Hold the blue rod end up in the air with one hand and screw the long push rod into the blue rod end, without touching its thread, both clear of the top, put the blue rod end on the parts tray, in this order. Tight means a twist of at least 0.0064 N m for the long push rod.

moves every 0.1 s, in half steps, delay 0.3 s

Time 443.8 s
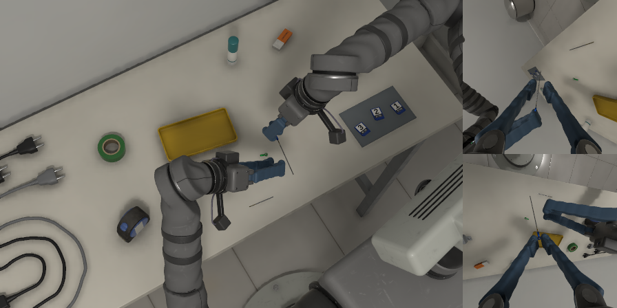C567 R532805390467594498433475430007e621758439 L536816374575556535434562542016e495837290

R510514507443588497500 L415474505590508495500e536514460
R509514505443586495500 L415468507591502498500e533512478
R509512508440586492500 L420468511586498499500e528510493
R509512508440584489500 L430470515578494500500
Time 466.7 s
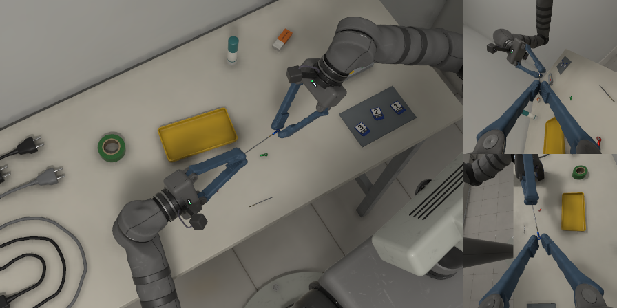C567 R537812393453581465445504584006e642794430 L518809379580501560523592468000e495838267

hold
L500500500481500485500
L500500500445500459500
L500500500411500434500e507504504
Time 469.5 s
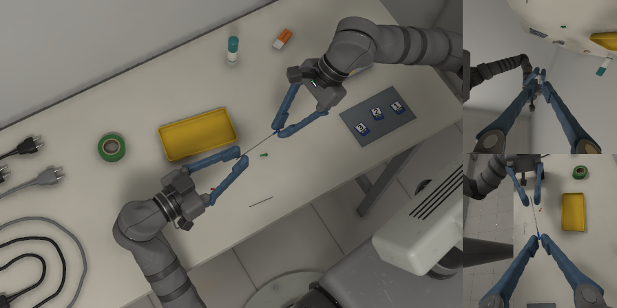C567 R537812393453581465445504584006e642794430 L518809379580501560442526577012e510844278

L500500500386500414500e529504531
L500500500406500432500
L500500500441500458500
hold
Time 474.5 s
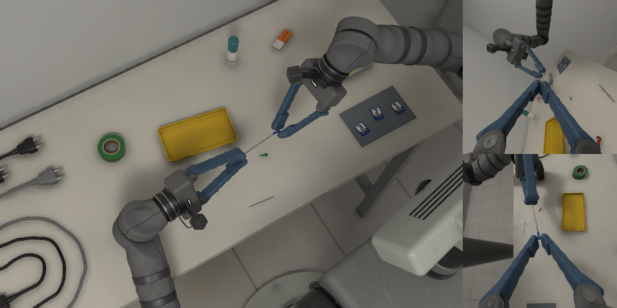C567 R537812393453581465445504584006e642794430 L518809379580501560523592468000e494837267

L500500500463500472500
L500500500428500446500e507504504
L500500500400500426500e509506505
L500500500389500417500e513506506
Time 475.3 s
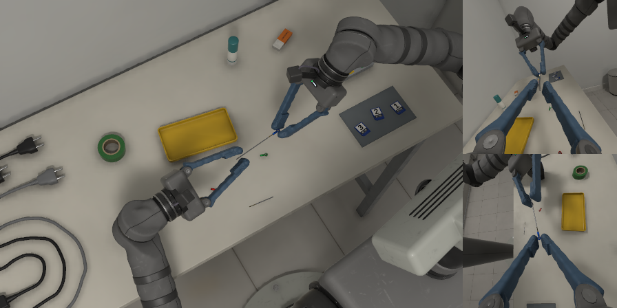C567 R537812393453581465445504584006e642794430 L518809379580501560554543427012e495838268

L500500500386500417500e513506509
L500500500388500416500e513506509
L500500500388498416500e516508509
L500500500385498416500e516508509
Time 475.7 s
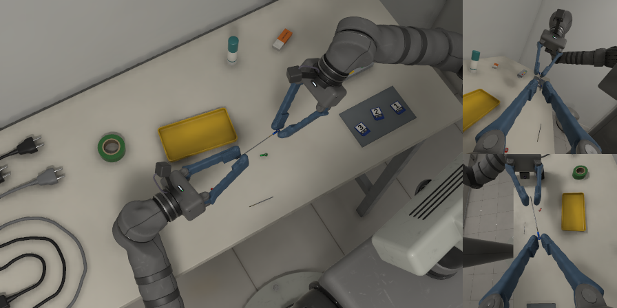C567 R537812393453581465445504584006e642794430 L518809379580501560558472423012e497839269

L500500500385498416500e518508510
L500500500385500416500e516508512
L500500500386500414500e518508513
L500500500386500414500e518508513
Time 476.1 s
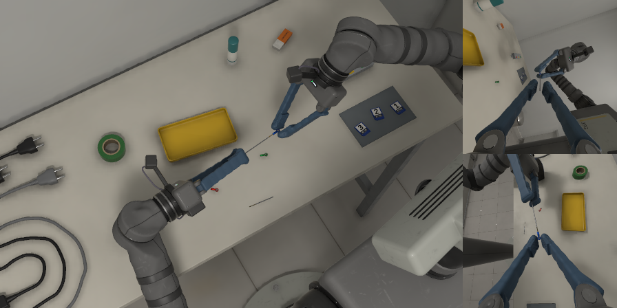C567 R537812393453581465445504584006e642794430 L518809379580501560521406473012e500840270

L500500500388500416500e519508515
L500500500386500417500e521508516
L500500500386500417500e522508517
L501500501385500416500e524508519
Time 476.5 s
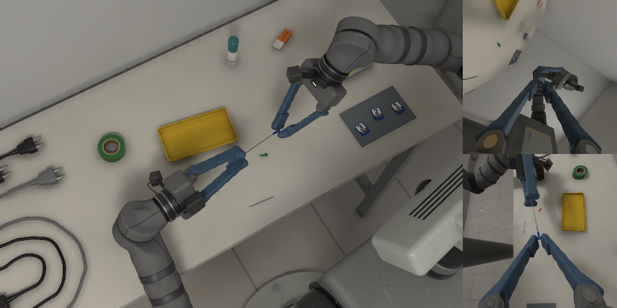C567 R537812393453581465445504584006e642794430 L518809379580500560472411537012e503841272

L501500501385500416500e524508519
L500500500385500416500e524508521
L500498500386500417500e525506523
L500500500386500417500e527506524
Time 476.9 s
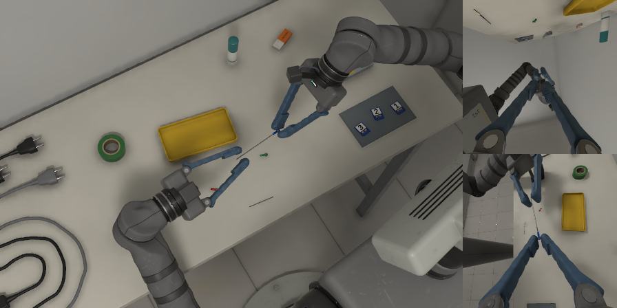C567 R537812393453581465445504584006e642794430 L518809379580500560444464575012e507843275

L500500500386498417500e528506525
L500500500385498416500e530506527
L500500500386498414500e531506528
L500500500392500420500e528504528
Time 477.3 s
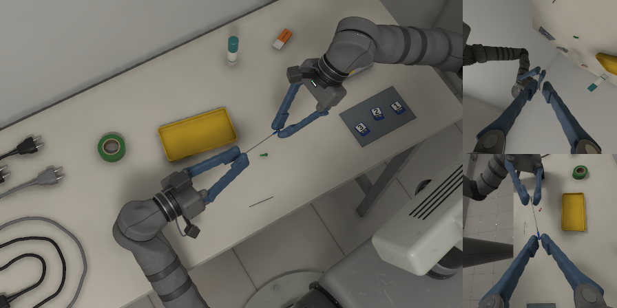C567 R537812393453581465445504584006e642794430 L518809379580501560449554567012e511844279

L500500500423500442500
hold
hold
L500500500497500497488
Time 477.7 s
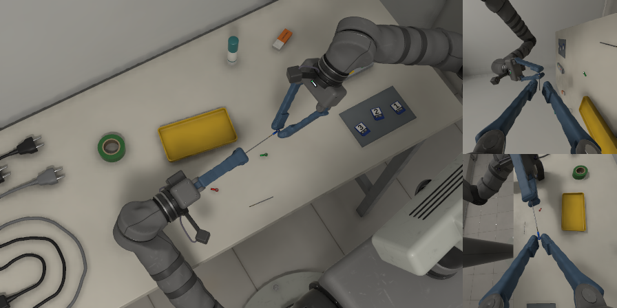C567 R537812393453581465445504584006e642794430 L518809379580501560483596522012e516845283

hold
L500500500500500500500
hold
L500500500506500505500
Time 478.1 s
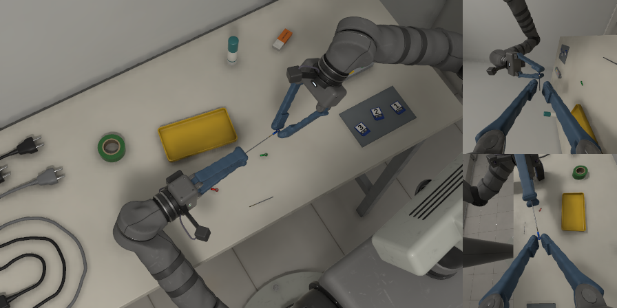C567 R537812393453581465445504584006e642794430 L518809379580501560496600504012e518845285

L500500500537500528500
L500500500572500554500
L500500500600502574500e470496473
L500500500611502583500e470494473
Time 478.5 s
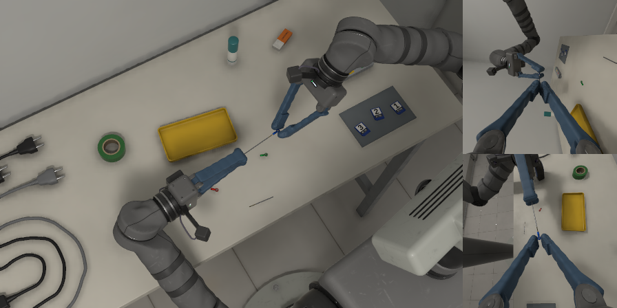C567 R537812393453581465445504584006e642794430 L518809379580501560495600506000e518845285

L500500500612502584500e472494475
L500500500612500584500e472494475
L500500500614500583500e472494475
L500500500615500584500e473492476
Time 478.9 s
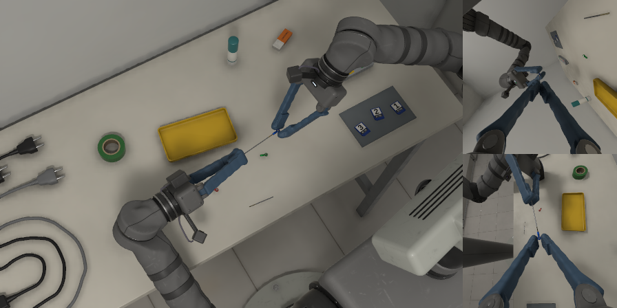C567 R537812393453581465445504584006e642794430 L518809379580501560458571556000e513844281

L500500500615502584500e475492477
L500500500614500586500e475492480
L500500500614500586500e476492481
L500500500614500586500e479492481
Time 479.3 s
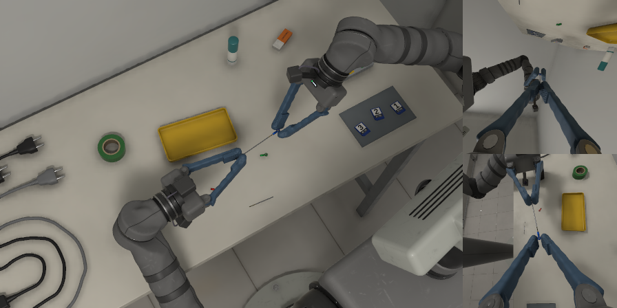C567 R537812393453581465445504584006e642794430 L518809379580500560440496580000e509843277

L500500500614500583500e481492483
L500500500614500583500e482492484
L500500500614500583500e481492485
L500500500614500586500e482492487
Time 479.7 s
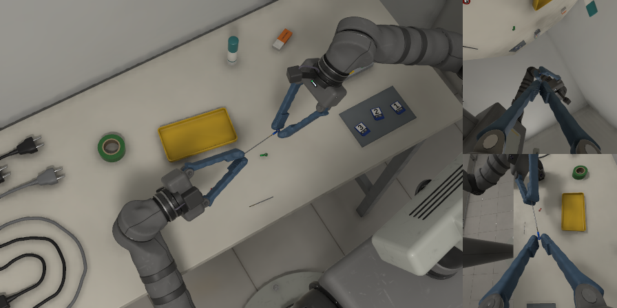C567 R537812393453581465445504584006e642794430 L518809379580501560462424552000e504842274

L500500500614500586500e484492488
L500500500614502586500e485492489
L500500500614502583500e485492489
L500502500614502583500e485492489
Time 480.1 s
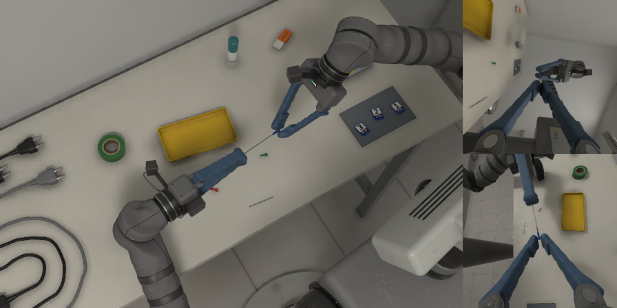C567 R537812393453581465445504584006e642794430 L518809379580501560508401490000e501841271

L500500500614502583500e487494491
L500500500614500586500e487494491
L500500500614500586500e488494492
L500500500614500586500e488494492
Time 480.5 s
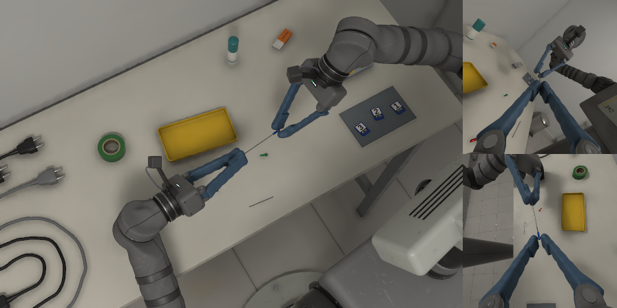C567 R537812393453581465445504584006e642794430 L518809379580500560549442435000e498839269

L500500500614502586500e490494493
L500500500614502586500e488494495
L500500500615502584500e490494493
L500500500609502579500e491496495
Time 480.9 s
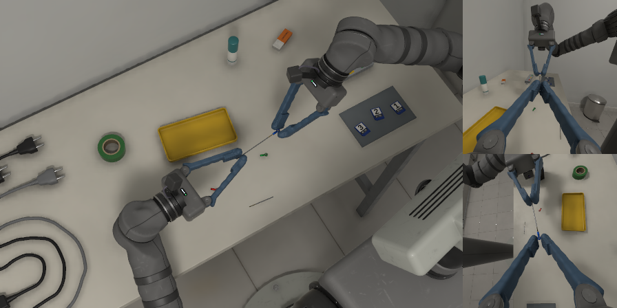C567 R537812393453581465445504584006e642794430 L518809379580501560559522422000e496838268

L500500500577500555500
L500500500540500530500
hold
hold
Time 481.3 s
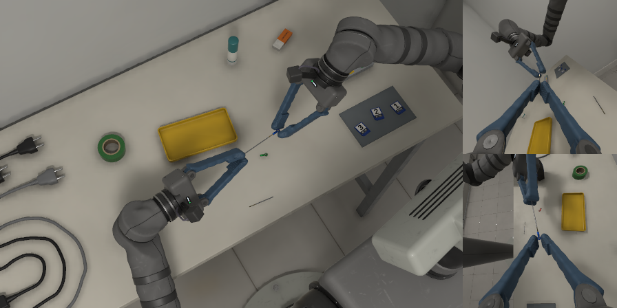C567 R537812393453581465445504584006e642794430 L518809379580500560531586459000e495838267

hold
L500500500500500500510
L500500500500500500506
hold
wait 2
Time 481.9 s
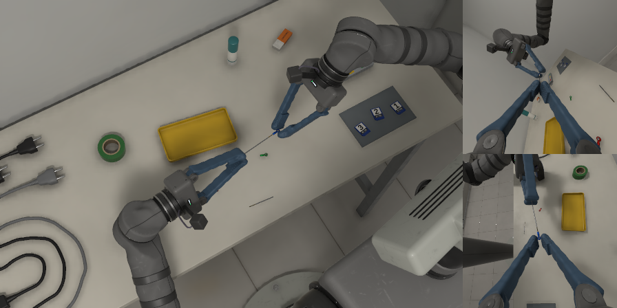C567 R537812393453581465445504584006e642794430 L518809379580501560523592468000e494837267

hold
L500500500494500495500
L500500500463500472500
L500500500428500446500e504502504
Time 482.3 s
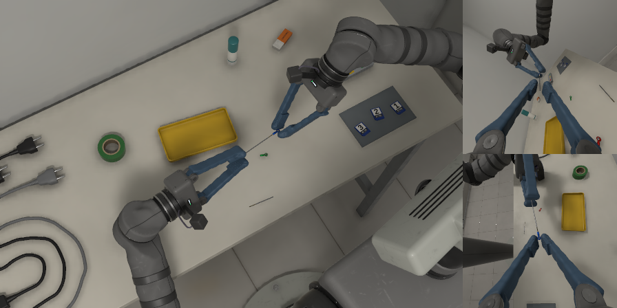C567 R537812393453581465445504584006e642794430 L518809379580501560523592468012e494837267

L500500500400500426500e509504505
L500500500391500418500e510506507
L500500500386498417500e510506507
L500500500385498416500e512506505
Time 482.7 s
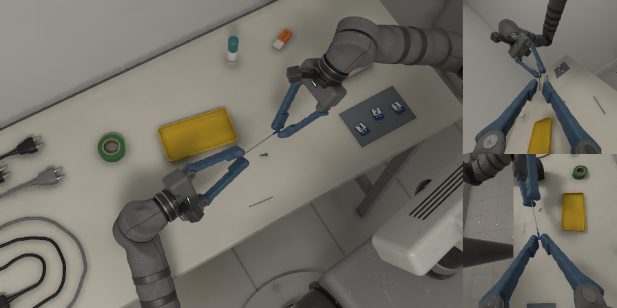C567 R537812393453581465445504584006e642794430 L518809379580501560539575447012e494837267

L500500500386498414500e513506506
L500500500386498414500e513506506
L500502500388500416500e513506509
L500500500388500416500e513506509
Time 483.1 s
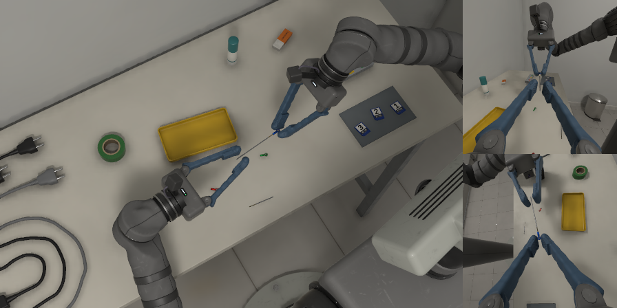C567 R537812393453581465445504584006e642794430 L518809379580501560560503420012e496838268

L500500500386500414500e515506511
L500500500385498416500e515506511
L500500500385500416500e515506511
L500500500386500417500e516506512
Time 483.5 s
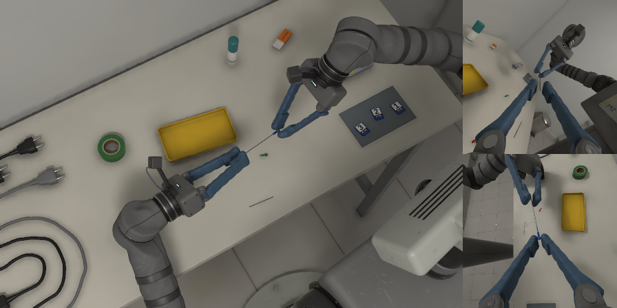C567 R537812393453581465445504584006e642794430 L518809379580500560546436439012e498839269

L500500500386500417500e518508513
L500500500385498416500e518508513
L500500500385498416500e519508515
L500500500386500414500e521508516
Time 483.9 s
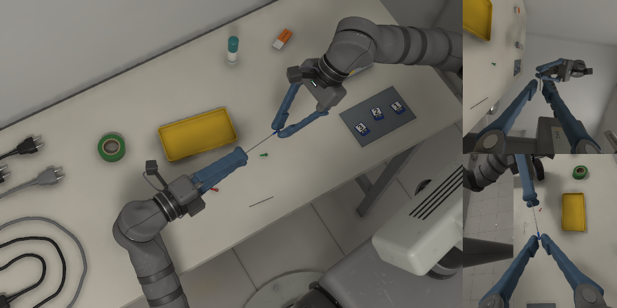C567 R537812393453581465445504584006e642794430 L518809379580500560497400505012e501841271

L500500500388500416500e521508519
L500498500388500416500e521508519
L500500500386500417500e522508520
L500500500385500416500
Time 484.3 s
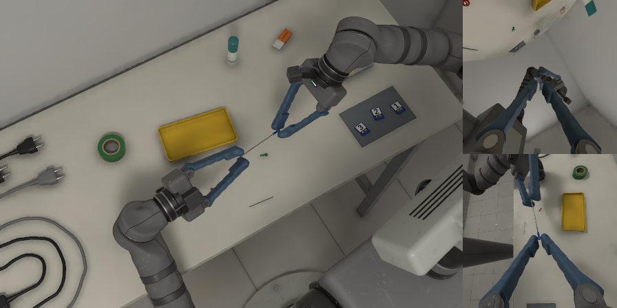C567 R537812393453581465445504584006e642794430 L518809379580500560454437563012e504842273

L500500500385500416500
L501500501385500416500e525506523
L500498500385498416500e530506527
L500500500385498416500e531506528
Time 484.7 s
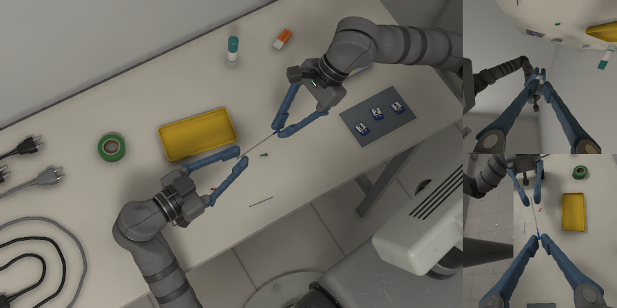C567 R537812393453581465445504584006e642794430 L518809379580501560441515579012e508843276

L500500500388500416500e531506528
L500500500394500421500e528504528
L501500501425500443500e520502520
L500500500457500470500
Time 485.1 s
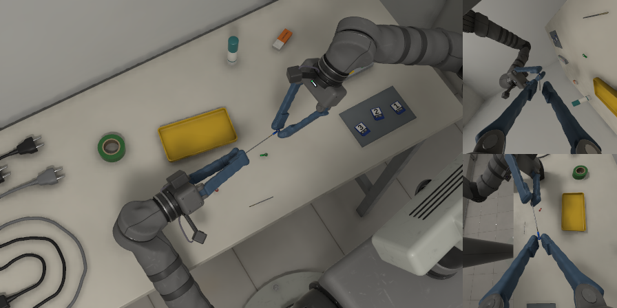C567 R537812393453581465445504584006e642794430 L518809379580501560466584543012e513844280

L500500500485500489500
L500500500497500497488
hold
hold
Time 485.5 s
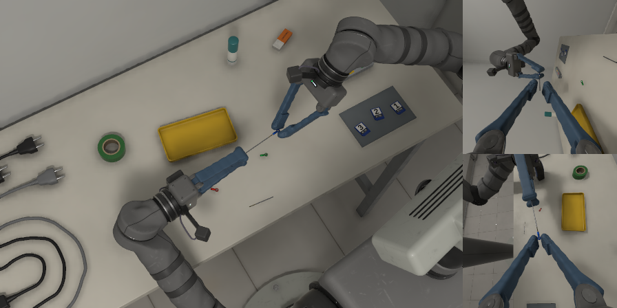C567 R537812393453581465445504584006e642794430 L518809379580501560496600504012e517845284

hold
hold
hold
L500500500506500505500
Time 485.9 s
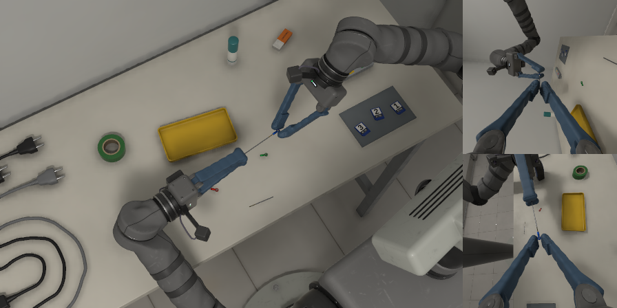C567 R537812393453581465445504584006e642794430 L518809379580501560496600504001e517845284

L500500500537500528500
L500500500572500554500
L500500500600500574500e473496476
L500500500609500582500e473494476
L500500500612502584500e473494476
